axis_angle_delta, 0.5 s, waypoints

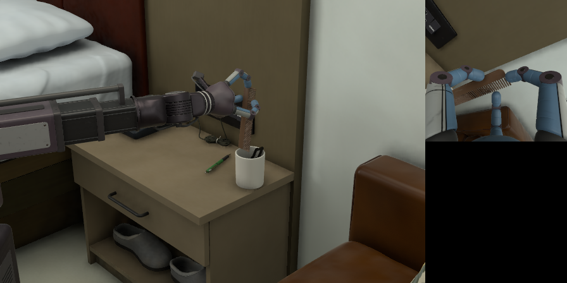R 442 -700 765, 71 -69 -14, -55 -66 52, 42, tips 0 -31 133, 23 12 131, -26 15 132. Camera -1244 -699 1431, 90 5 -43, 5 -100 -1

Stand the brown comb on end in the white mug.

position: 0.0 0.0 -3.7; rotation: 0.51 0.83 0.22 0.4; gripper: 2.7; thumb: 0.0 0.3 -0.1; index: 0.0 0.0 0.0; middle: 0.4 -0.4 -0.2
